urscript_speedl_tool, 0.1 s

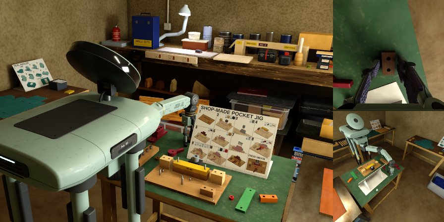R 151 826 1689, 0 100 0, 77 0 64, 45. Base. Camera 1691, 1 36 93, 100 -2 0

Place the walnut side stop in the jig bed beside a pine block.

speedl(in_tool([0.000, 0.000, 0.000, 0.00, 0.00, 0.00]), a=5)
rq_move(244)
set_base([0.000, 0.000, 0.00])
